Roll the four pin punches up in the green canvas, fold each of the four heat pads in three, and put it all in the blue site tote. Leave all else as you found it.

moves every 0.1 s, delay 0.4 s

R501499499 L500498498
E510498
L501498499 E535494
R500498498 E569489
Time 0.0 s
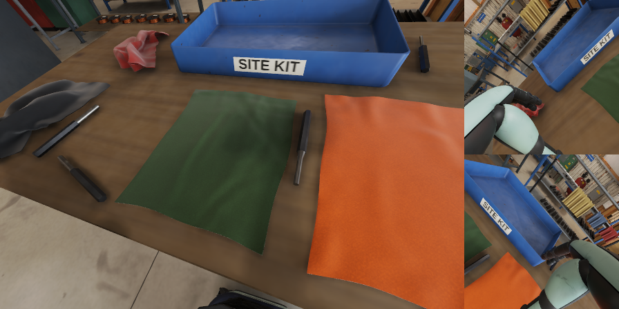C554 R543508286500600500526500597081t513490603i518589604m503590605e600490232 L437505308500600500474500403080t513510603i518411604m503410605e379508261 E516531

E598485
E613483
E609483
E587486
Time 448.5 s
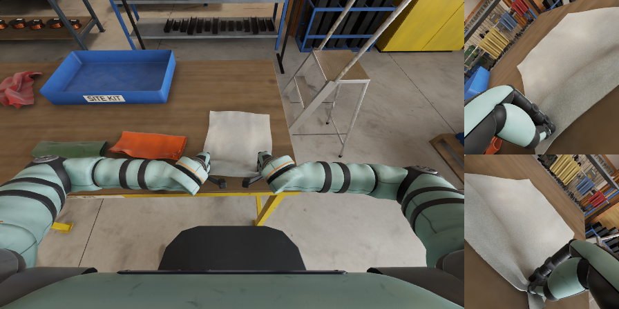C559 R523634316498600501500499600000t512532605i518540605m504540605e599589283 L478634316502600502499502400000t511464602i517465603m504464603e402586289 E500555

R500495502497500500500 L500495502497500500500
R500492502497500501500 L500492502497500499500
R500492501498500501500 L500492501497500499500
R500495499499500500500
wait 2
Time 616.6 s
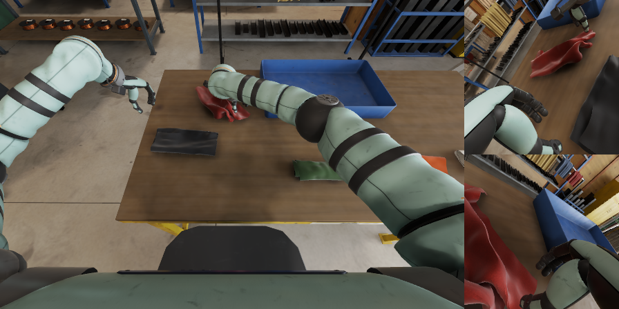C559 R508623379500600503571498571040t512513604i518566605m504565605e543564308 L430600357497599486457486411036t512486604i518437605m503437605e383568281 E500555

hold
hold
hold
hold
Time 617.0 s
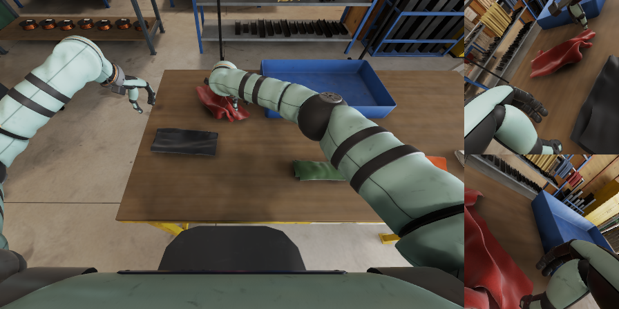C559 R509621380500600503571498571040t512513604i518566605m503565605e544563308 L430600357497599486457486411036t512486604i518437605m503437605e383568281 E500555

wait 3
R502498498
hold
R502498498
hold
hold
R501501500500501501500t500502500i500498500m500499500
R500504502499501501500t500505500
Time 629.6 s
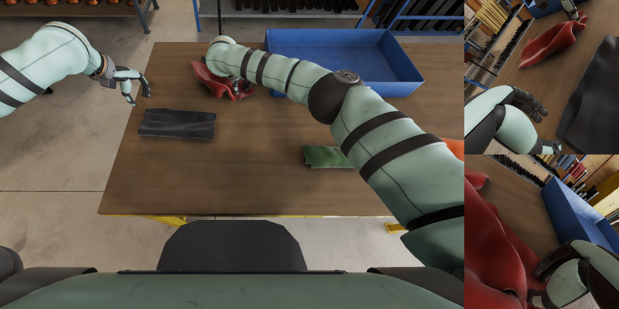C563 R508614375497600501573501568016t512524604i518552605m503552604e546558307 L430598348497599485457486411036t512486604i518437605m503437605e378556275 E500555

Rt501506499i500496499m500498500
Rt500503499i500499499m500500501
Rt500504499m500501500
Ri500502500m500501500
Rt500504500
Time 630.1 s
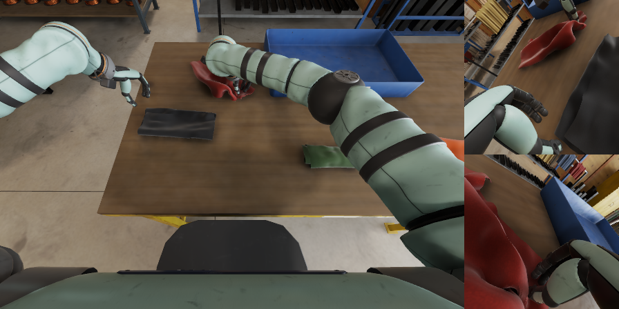C563 R508614375497600501573501568009t512526605i518548606m503548605e546558307 L430598349497599485457486411036t512486604i518437605m503437605e378556275 E500555

Rt501504500
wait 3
R502500499t501496500i500506501m500505500
R502498499t501489500i500511501m500511500
R502495499t501482499i500515500m500513500
R501491499t501481499m500512500
R502489499t500488499m500507500
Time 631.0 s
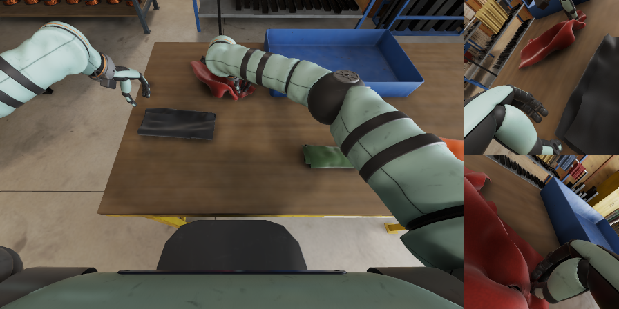C563 R508614375497600501573501568005t513531605i518548605m503549605e546558307 L430598349497599485457486411036t512486604i518437605m503437605e378556275 E500555

R502489499t499497500
R503490499499500500500t499502501
R504491499
R505492499
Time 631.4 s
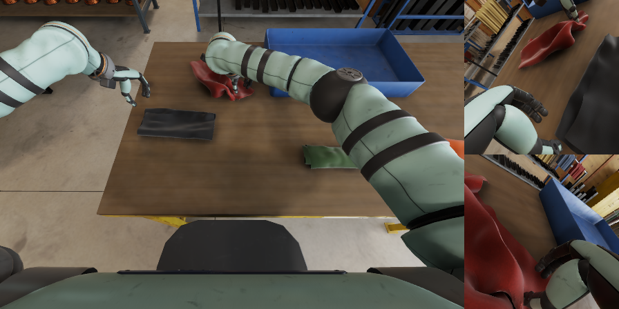C563 R508612375498600501573501568036t514514604i518563605m503562605e547557307 L430598348497599485457486411036t512486604i518437605m503437605e378556274 E500555

R505492499500500501500t500501500
R505492499
R505493499499500501500
R505494499
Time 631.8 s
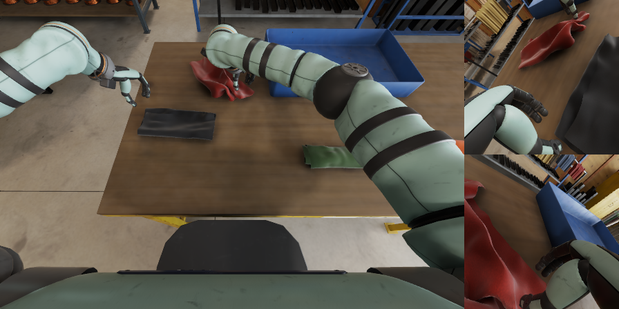C563 R509608375498600500573501568038t513514605i518564605m503564605e548555307 L430598348497599485457486411036t512486604i518437605m503437605e378556274 E500555

R504496499
R502497499
hold
hold
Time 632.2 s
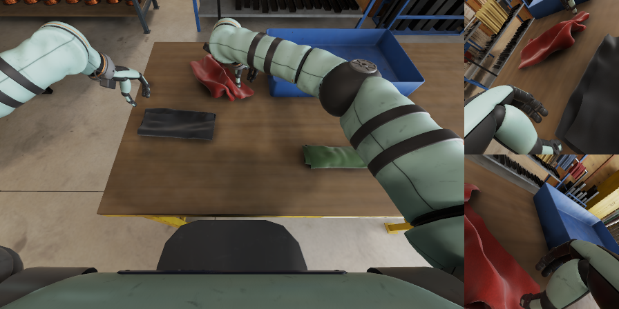C563 R511606375496600499573503568037t513514605i518564605m503564605e550554308 L430598348497599485457486411036t512486604i518437605m503437605e378556274 E500555

hold
R500500498499501501500
R499503499498502503500
R498505499497502504500
R498506498496502504500
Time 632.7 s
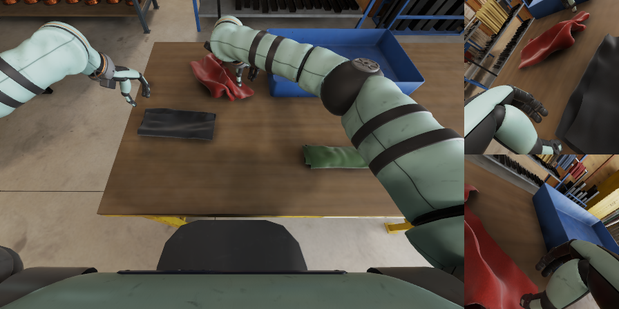C563 R511605375496600499573503568037t513514605i518564605m503564605e551553308 L430598348497599485457486411036t512486604i518437605m503437605e378556274 E500555

R499507498497502504500
R501508499498501503500
R502507499498500502500
R501506498499500502500
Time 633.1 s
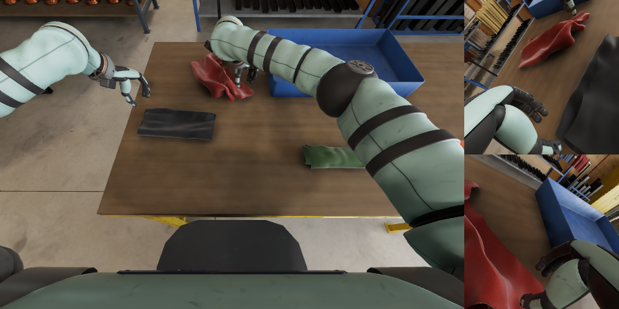C563 R510607375492600495575509566037t513514605i518564605m503564605e549554308 L430598348497599485457486411036t512486604i518437605m503437605e378556274 E500555

R501504498
R501503498499500501500
hold
hold
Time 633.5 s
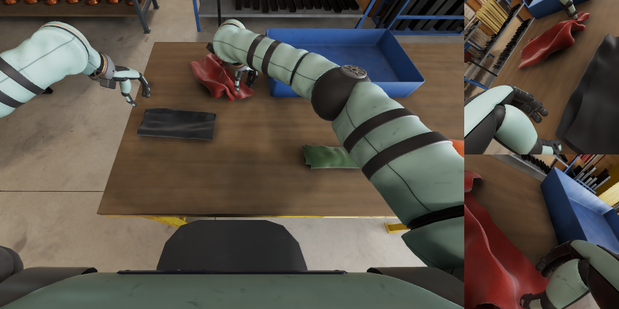C563 R510611375488599492575515564037t513514605i518564605m503564605e547556307 L430598348497599485457486411036t512486604i518437605m503437605e378556274 E500555

hold
hold
R501499498
R501500498
R501501498
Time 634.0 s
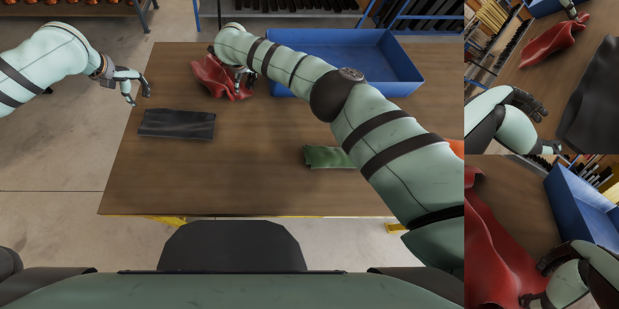C563 R509613375487599491575516564037t513514605i518564605m503564605e546557307 L430598348497599485457486411036t512486604i518437605m503437605e378556274 E500555

R501501498
R501501498
R502501499
R504501500
R506501501
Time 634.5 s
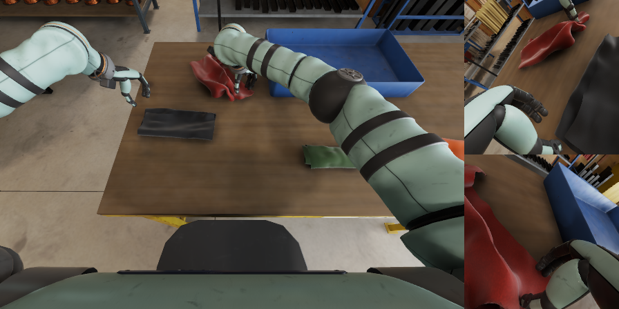C563 R509613375487599491575516564037t513514605i518564605m503564605e546557307 L430598348497599485457486411036t512486604i518437605m503437605e378556274 E500555

R507501501i500502501
R507501501m500502501
R507501502m500503501
R507501502500500500500i500505501
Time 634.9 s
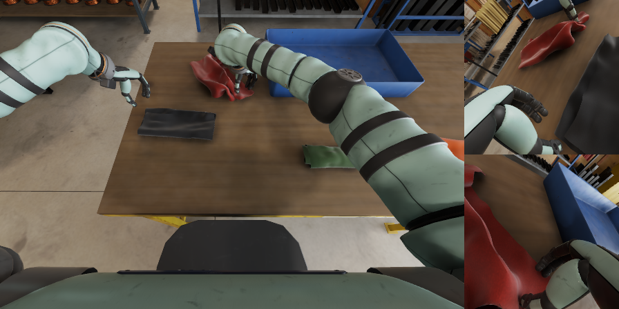C563 R510614376487599491575516564036t513514605i518562605m503563605e546557307 L430598348497599485457486411036t512486604i518437605m503437605e378556275 E500555

R506501501
R507502501i500506501m500503501
R507502502m500503501
R507502502i500506500
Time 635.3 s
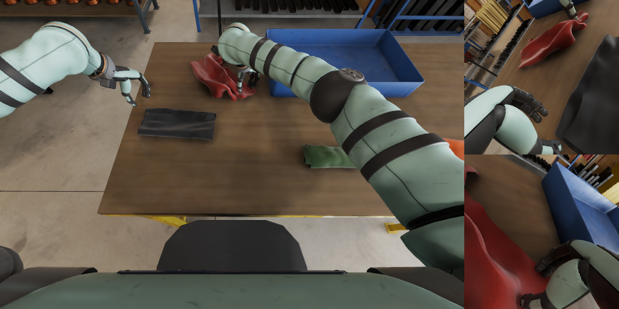C563 R512614378487599491575516564035t513514605i518561605m503563605e547557307 L430598348497599485457486411036t512486604i518437605m503437605e378556275 E500555

R507502502i500506500m500503501
R507502501i500507500
Rm500504501
hold
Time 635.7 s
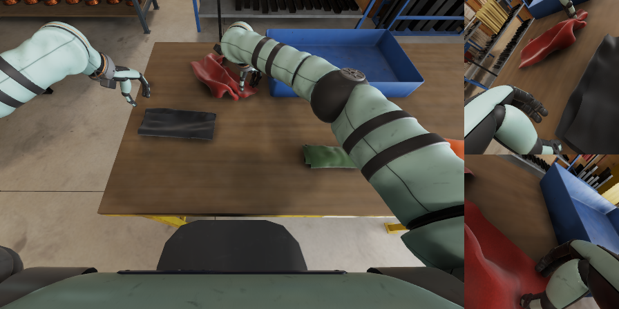C563 R514614379487599491575515565036t513514605i518562606m503563605e547557307 L430598349497599485457486411036t512486604i518437605m503437605e378556275 E500555

hold
R502502498500500500500
R502503498502500498500
R502504498503500497500
R502503498502501497500
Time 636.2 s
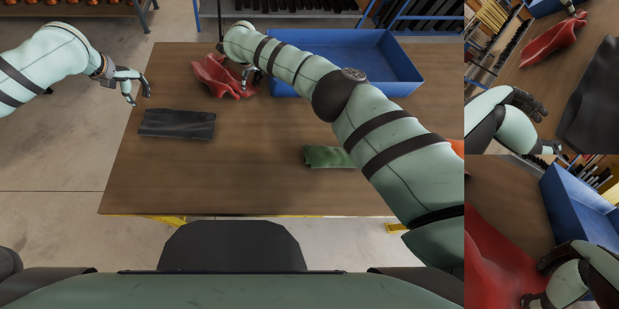C563 R515613380487599491575515565037t513514605i518565605m504564605e548557307 L430598349497599485457486411036t512486604i518437605m503437605e378556275 E500555

R502503498502501497500
R502503498502500497500i500503501
R502503498502500498500
R502502498502500498500
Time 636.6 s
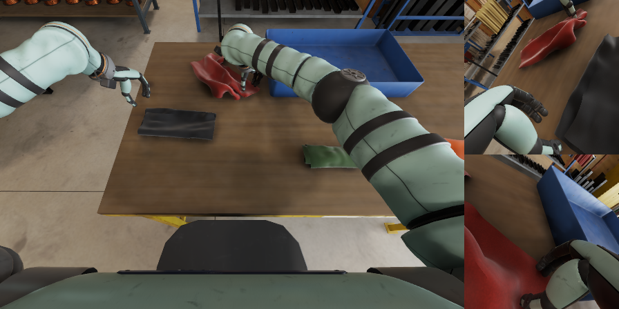C563 R515614380491599495575510565038t513514605i518565605m504564605e548557307 L430598349497599485457486411036t512486604i518437605m503437605e378556275 E500555

R502503498502500498500i501502500m500503501
hold
Ri501501500
hold
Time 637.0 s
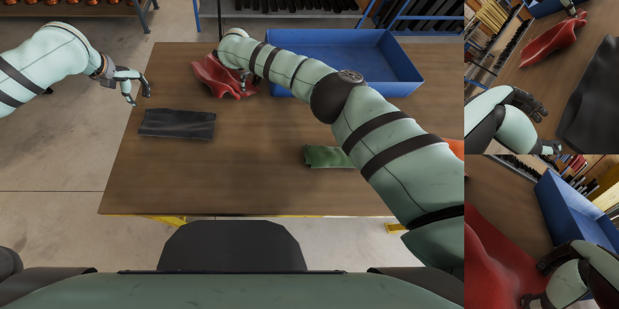C563 R515614380496600499576504565038t513514605i517566606m504565605e547558307 L430598349497599485457486411036t512486604i518437605m503437605e378556275 E500555

hold
Ri499500500
Rm500502501
Ri500499500
hold
Rt500506500i500494500m500495500
Rt500511500i500488500m500489500
Rt500512500i500487500m500488500
Rt500512500i500486500m500488500
Rt500503499i500496499m500499499
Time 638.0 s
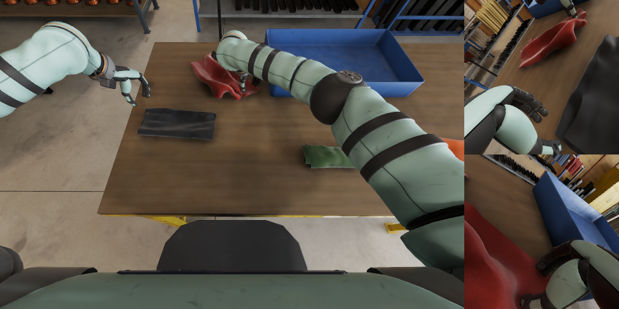C563 R515614380497600501576502565038t513514605i518565606m504564605e547558307 L430598348497599485457486411036t512486604i518437605m503437605e378556275 E500555

Rt500508498i500493498m500497499
Rt501513495i499490496m500495498
Rt501513496
R501501498
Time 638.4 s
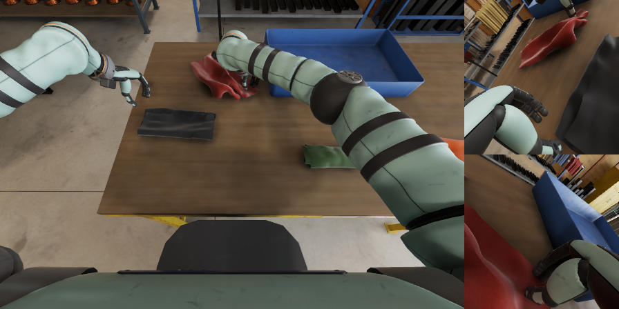C563 R515614380497600501576501565013t513527605i518552606m504552605e547558307 L430598348497599485457486411036t512486604i518437605m503437605e378556275 E500555

hold
R501498498t499493503i501504502m500502502
Rt500494502m500503502
Rt500501500i500499500m500500501
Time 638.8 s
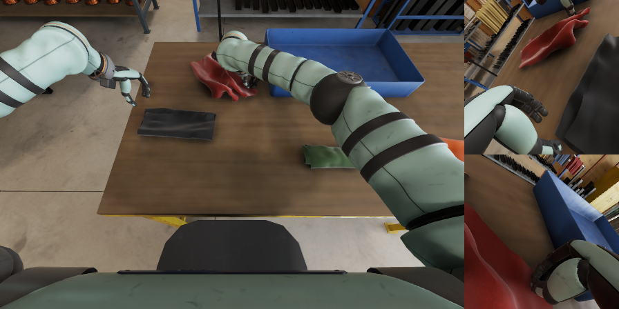C563 R515615379497600500576502565000t513537601i517545603m504547603e547558307 L430598348497599485457486411036t512486604i518437605m503437605e378556274 E500555

Rt501509497i500494498m500497499
Rt501510497
hold
Rt500493503i500504502m500503502
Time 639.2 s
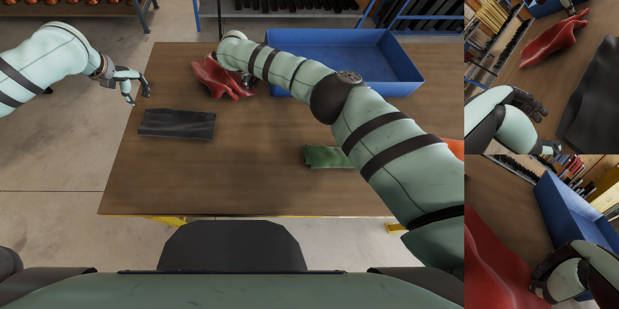C563 R515614379497600500576502565002t513532603i518547604m504548604e547558307 L430598348497599485457486411036t512486604i518437605m503437605e378556275 E500555

Rt500492502i500506502m500504502
Rt500487502i500513502m500510502
R502501498t500485501i499520501m500516501
Rt500484500i499525499m500518500
R502501499t500488500i499523498m500520499
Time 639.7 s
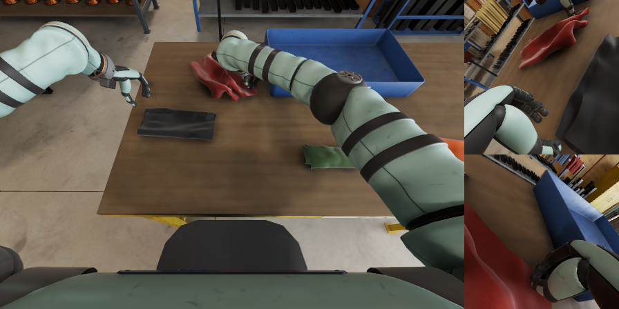C563 R515615379497600500576502565000t513537603i518545604m504545604e547558307 L430598348497599485457486411036t512486604i518437605m503437605e378556274 E500555

Rt500492500i499518498m500516499
Rm500512500
Ri500504500
Rt500503500i501498501
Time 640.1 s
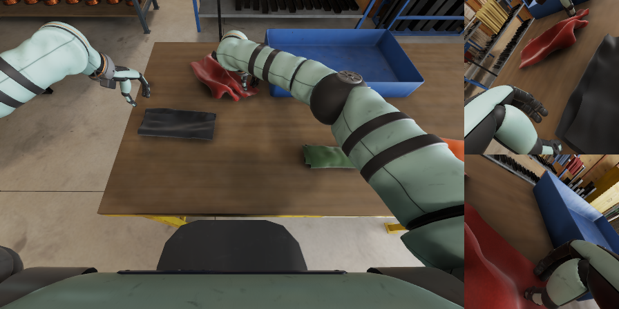C563 R515614380497600500576502565025t513521605i517559605m504558605e547558307 L430598348497599485457486411036t512486604i518437605m503437605e378556275 E500555

Rt501509499i501491502m500499501
Rt501514497i501488501m500496501
R502501498t501514497i500488501m500495501
Rm500496501
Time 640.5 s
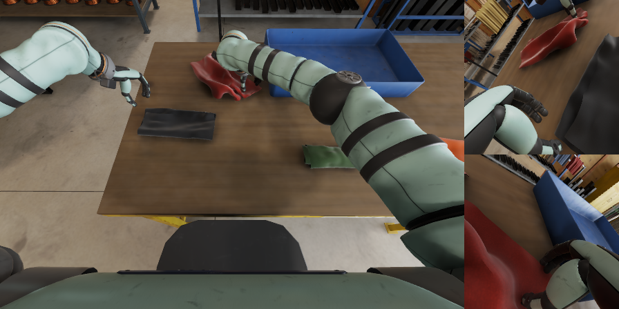C563 R515615380497600500576502565045t512516604i516577603m504571603e547558307 L430598348497599485457486411036t512486604i518437605m503437605e378556275 E500555

Rt500504500i500493500m500497501
Rt500499501i500496500
Rt500497502
Rt500496501i500499500
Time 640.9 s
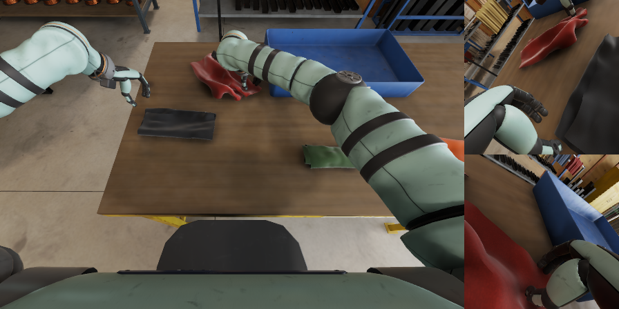C563 R516614380497600500576502565028t513527602i518568605m504568604e547558307 L430598348497599485457486411036t512486604i518437605m503437605e378556275 E500555

R500501498
Rt499497501
Ri501500500
Rt500498501
Ri500501500
Rt500498500
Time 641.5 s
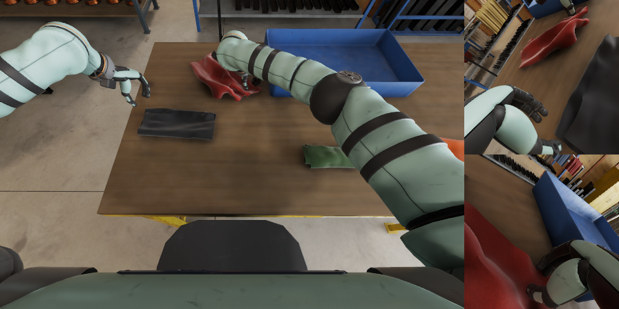C563 R516614380498600501576501565024t513528603i517564605m504564604e547558307 L430598348497599485457486411036t512486604i518437605m503437605e378556275 E500555

hold
R501501498500500500500
R501502498501500499500
R501503498502500499500
R501503497502500499500m500501501
R501502498501500499500
hold
R501503498
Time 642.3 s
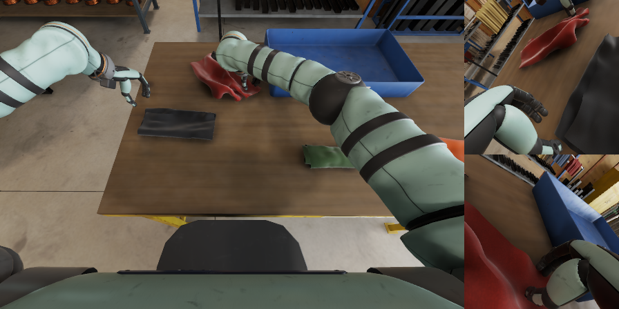C563 R515615380499600501576500565027t513525604i518565605m504564604e547558307 L430598348497599485457486411036t512486604i518437605m503437605e378556275 E500555

hold
hold
hold
hold
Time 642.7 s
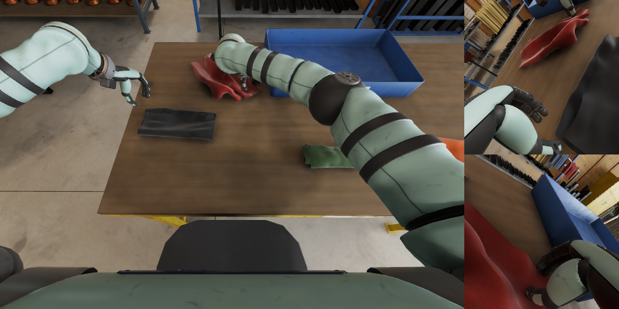C563 R515615380500600503576498565027t513525604i517565605m504564605e547558307 L430598349497599485457486411036t512486604i518437605m503437605e378556275 E500555

Rt500501500i500499500
Rt500505499i500496500m500498500
Rt501510498i500493499m500497500
Rt501511497i500492499m500496499
Rm500497500
R501502498t500505498i500495499m500497500
Rt500503499i500495499
Rt500502500
R501498499500500500500t499493504i500498501m500498501
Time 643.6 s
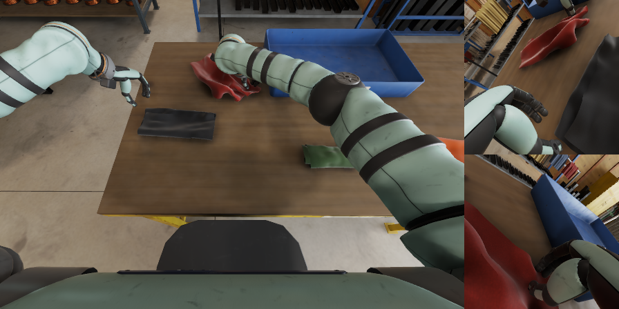C563 R515615380501600504576497565014t514534602i518560604m504561604e547558307 L430598348497599485457486411036t512486604i518437605m503437605e378556275 E500555

Ri500494502m500493502
R501499498t499494503i500492501m500491501
Ri500499501m500500501
Rt500507498i500498498m500500499
Rt501513496i500495498m500499499
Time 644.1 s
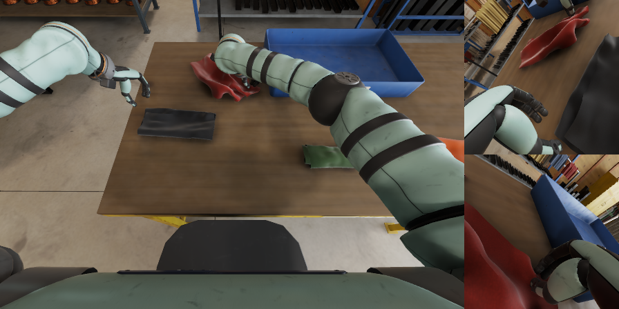C563 R516615380501600504576497565010t513535602i518556604m504558604e547558307 L430598348497599485457486411036t512486604i518437605m503437605e378556275 E500555

Rt501514496i500493498m500497499
hold
hold
Ri499493498m500498500
